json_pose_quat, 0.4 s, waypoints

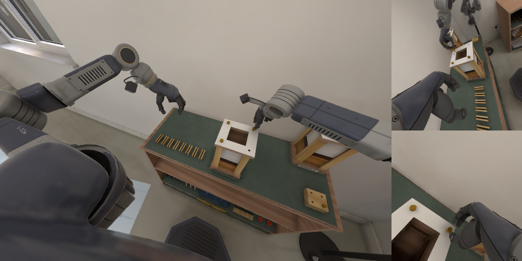R 581 -51 326, 0 -1 -100, 100 2 0, 20, tips 15 29 124, 24 65 125, 6 64 125, -10 40 66, -21 39 59. L 445 301 383, 0 0 -100, -48 88 0, 50, tips 15 -14 125, 24 -79 126, 6 -79 125, -10 -40 66, -21 -39 59. Base. Camera 105 33 753, 59 27 -76, 41 -91 0
{"right": {"position": [0.581, -0.051, 0.326], "rotation": [0.002, 0.701, 0.713, -0.002], "gripper": 0.020, "thumb": [0.015, 0.029, 0.124], "index": [0.024, 0.065, 0.125], "middle": [0.006, 0.064, 0.125], "ring": [-0.010, 0.040, 0.066], "little": [-0.021, 0.039, 0.059]}, "left": {"position": [0.445, 0.301, 0.383], "rotation": [0.000, -0.245, 0.969, 0.002], "gripper": 0.050, "thumb": [0.015, -0.014, 0.125], "index": [0.024, -0.079, 0.126], "middle": [0.006, -0.079, 0.125], "ring": [-0.010, -0.040, 0.066], "little": [-0.021, -0.039, 0.059]}, "base": [0.000, 0.000, 0.000]}

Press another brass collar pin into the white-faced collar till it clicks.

{"right": {"position": [0.581, -0.051, 0.324], "gripper": 0.015, "thumb": [0.016, 0.033, 0.123], "index": [0.023, 0.061, 0.125], "middle": [0.006, 0.061, 0.125], "little": [-0.021, 0.039, 0.058]}, "left": {"position": [0.445, 0.300, 0.383], "gripper": 0.051, "index": [0.024, -0.080, 0.126], "middle": [0.006, -0.080, 0.125], "ring": [-0.010, -0.041, 0.065]}, "base": [0.000, 0.000, -0.001]}
